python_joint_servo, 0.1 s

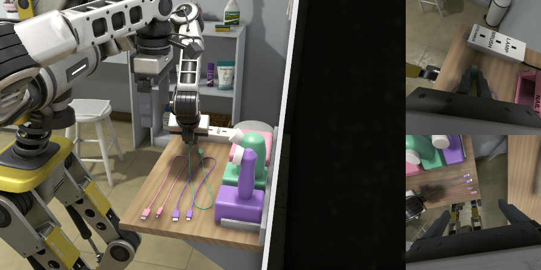R joints 134 45 -105 108 -55 97 -118, 365 -174 1106, 0 0 -100, 0 -100 0, 110. L joints 108 12 -127 105 -79 91 -2, 370 158 865, -6 59 -81, 100 9 -1, 15. Torso joints 362. Base. Camera 590 -914 1438, -15 88 -45, 98 18 2
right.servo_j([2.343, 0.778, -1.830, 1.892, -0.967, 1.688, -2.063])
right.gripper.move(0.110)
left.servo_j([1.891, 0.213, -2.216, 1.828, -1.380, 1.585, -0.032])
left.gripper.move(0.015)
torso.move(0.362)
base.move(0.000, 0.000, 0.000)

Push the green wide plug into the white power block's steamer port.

left.servo_j([1.979, 0.427, -2.140, 1.954, -1.365, 1.505, -0.130])
left.gripper.move(0.000)
